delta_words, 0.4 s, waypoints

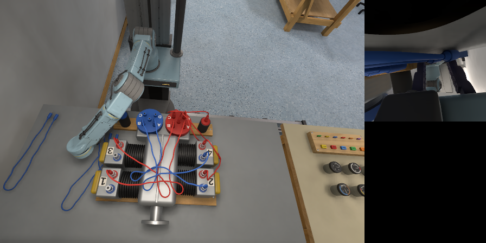R -318 865 388, 21 64 73, -96 -2 29, 35. Base. Camera 883, 9 88 46, 99 -10 0

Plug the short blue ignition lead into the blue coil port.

R right 1 down 1 away 2 tipnear 1 cw 1 tipright 1 close 17 B500500500
